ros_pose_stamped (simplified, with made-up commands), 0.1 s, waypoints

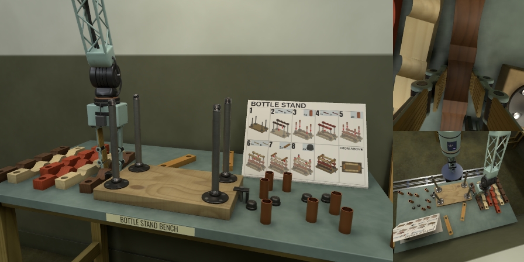R 835 167 25, 0 0 -100, 9 -100 0, 39. Base. Camera -90 -447 412, 93 28 -23, 29 -96 0
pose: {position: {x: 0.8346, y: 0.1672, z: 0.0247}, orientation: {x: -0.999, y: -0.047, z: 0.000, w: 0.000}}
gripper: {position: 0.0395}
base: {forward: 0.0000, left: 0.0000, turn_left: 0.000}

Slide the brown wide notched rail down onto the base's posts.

pose: {position: {x: 0.8347, y: 0.1667, z: 0.0907}, orientation: {x: -0.999, y: -0.043, z: 0.000, w: -0.001}}
gripper: {position: 0.0292}
